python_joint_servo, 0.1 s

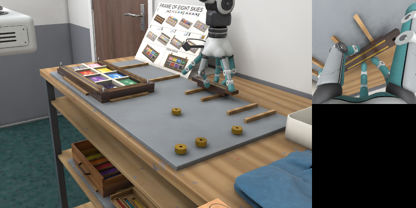R joints 8 62 68 0 50 -8, 719 -97 51, 0 0 -100, 100 0 0, 43, tips 0 -30 146, 113 -37 129, 17 24 147, -17 24 146, -112 -37 130. Torso joints 776. Base. Camera -13 -855 369, 51 78 -36, 83 -55 0
arm.servo_j([0.147, 1.083, 1.185, 0.000, 0.877, -0.145])
arm.gripper.move(0.043)
arm.move_thumb(0.000, -0.030, 0.146)
arm.move_index(0.113, -0.037, 0.129)
arm.move_middle(0.017, 0.024, 0.147)
arm.move_ring(-0.017, 0.024, 0.146)
arm.move_little(-0.112, -0.037, 0.130)
torso.move(0.776)
base.move(0.000, 0.000, 0.000)

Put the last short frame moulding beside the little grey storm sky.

arm.gripper.move(0.038)
arm.move_thumb(0.000, -0.026, 0.146)
arm.move_index(0.114, -0.037, 0.128)
arm.move_middle(0.015, 0.020, 0.147)
arm.move_ring(-0.015, 0.021, 0.146)
arm.move_little(-0.113, -0.037, 0.129)
